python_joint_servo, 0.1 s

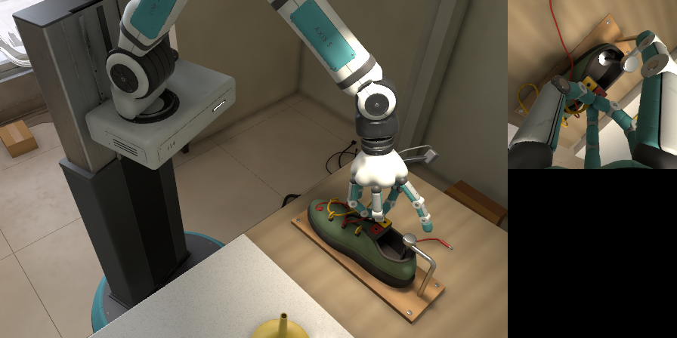R joints -9 24 108 -19 33 135, 632 42 142, 28 -14 -95, -37 -93 2, 2, tips 0 -8 134, 89 -28 145, 6 5 133, -6 9 134, -89 -29 145. Torso joints 736. Base. Camera 730 -590 825, -39 61 -69, 84 54 0
arm.servo_j([-0.150, 0.425, 1.893, -0.332, 0.580, 2.354])
arm.gripper.move(0.002)
arm.move_thumb(0.000, -0.008, 0.134)
arm.move_index(0.089, -0.028, 0.145)
arm.move_middle(0.006, 0.005, 0.133)
arm.move_ring(-0.006, 0.009, 0.134)
arm.move_little(-0.089, -0.029, 0.145)
torso.move(0.736)
base.move(0.000, 0.000, 0.000)

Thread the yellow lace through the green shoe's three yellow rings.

arm.servo_j([-0.154, 0.425, 1.909, -0.406, 0.546, 2.579])
arm.gripper.move(0.000)
arm.move_thumb(0.000, 0.001, 0.126)
arm.move_index(0.090, -0.029, 0.145)
arm.move_middle(-0.001, -0.001, 0.126)
arm.move_ring(0.000, 0.000, 0.126)
